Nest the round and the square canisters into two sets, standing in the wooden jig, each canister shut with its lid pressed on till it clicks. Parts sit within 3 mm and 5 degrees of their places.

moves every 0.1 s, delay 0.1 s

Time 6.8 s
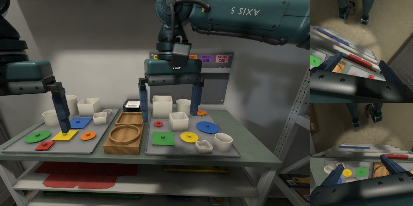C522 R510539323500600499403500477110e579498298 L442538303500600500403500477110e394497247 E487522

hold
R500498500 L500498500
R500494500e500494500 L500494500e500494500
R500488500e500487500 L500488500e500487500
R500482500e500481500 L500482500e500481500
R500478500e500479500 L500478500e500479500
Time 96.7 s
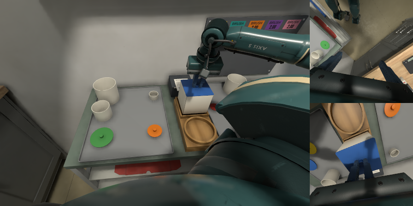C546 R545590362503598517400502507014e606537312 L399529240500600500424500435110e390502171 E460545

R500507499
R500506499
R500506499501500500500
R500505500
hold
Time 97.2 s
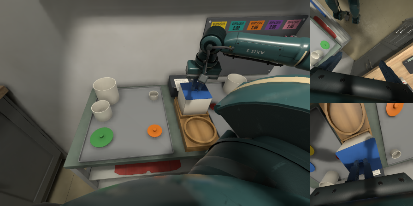C546 R545594362503598519400502507014e606536312 L399529240500600500424500435110e390502171 E460545

R500501499
hold
hold
R500499499
R500497499
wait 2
R499499500
R499501500
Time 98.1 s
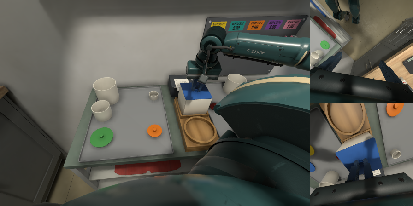C546 R545593361503598518400502507014e606536312 L399529240500600500424500435110e390502171 E460545

R500501500
R500501500
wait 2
R500500500
R500500500500500500513
hold
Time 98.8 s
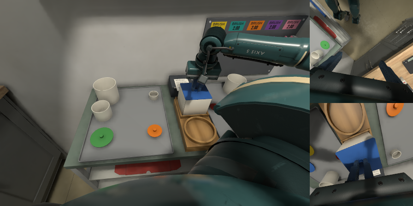C546 R545594361503598518400502507017e606536312 L399529240500600500424500435110e390502172 E460545

hold
hold
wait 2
R500494500
R502488500
R509487502e504503495
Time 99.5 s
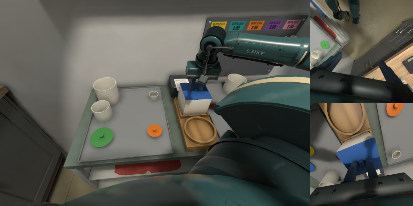C546 R545592361503598518400502507027e606536311 L399529240500600500424500435110e390502172 E460545

R519489505499501500500
R531492508498501500500
R541496510497501500500
R546501511495502500500
R547507512495503501500e506500487
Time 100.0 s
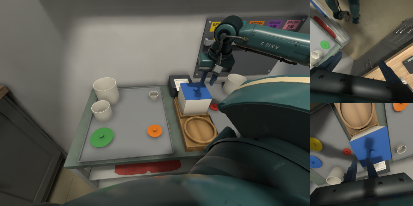C546 R560588365503599514400502509027e611536303 L399529240500600500424500435110e390502172 E460545

R541519511495503501500e504501491
R534531509495503500500e501500498
R523541505494503500500e498501505
R513546503495502501500
R505545501496502500500
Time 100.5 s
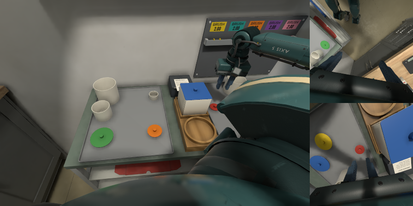C546 R578603369502600503401501514027e611537303 L399529240500600500424500435110e390502172 E460545

R502540500497502500500
R500528500
R500517500
R500508500500500500500
hold
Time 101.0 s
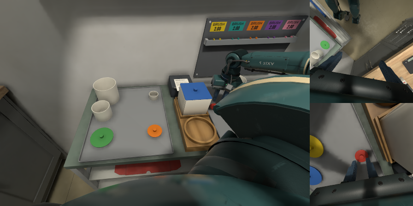C546 R579619369501600500401501516027e609537307 L399529240500600500424500435110e390502172 E460545

hold
hold
hold
R499506500
R499513500
R500515500
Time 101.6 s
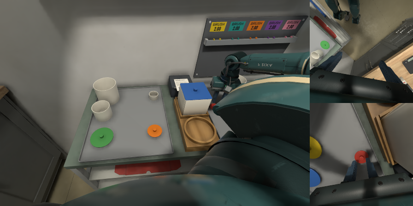C546 R579622369501600500401501516027e608537308 L399529240500600500424500435110e390502172 E460545

R500514500
R500512500
R500510500
R500506500
hold
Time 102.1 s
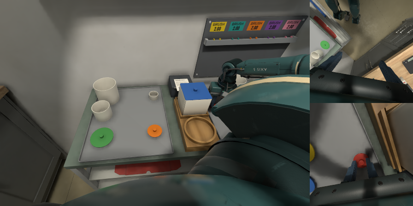C546 R579628369501600499401501516027e607538310 L399529240500600500424500435110e390502171 E460545

R500501500
R500500500500500500473
hold
R500500500
hold
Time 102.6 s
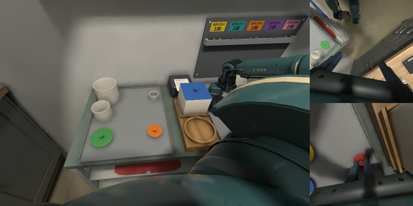C546 R579628369501600499401501516014e607538311 L399529240500600500424500435110e390502172 E460545

R500499500
R500494500
R500487500500501500500
R499474500500503500500e506501491
R498463502500504500500e506501489
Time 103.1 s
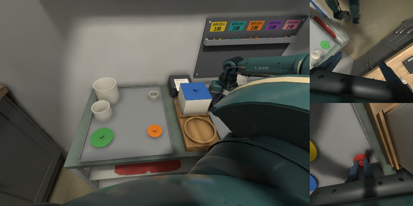C546 R579622369501600500402501518014e608537308 L399529240500600500424500435110e390502171 E460545

R494456507500507500500e503501494
R488455513499509500500
R479462523499510500500
R472473531500511500500
R467486536500511500500
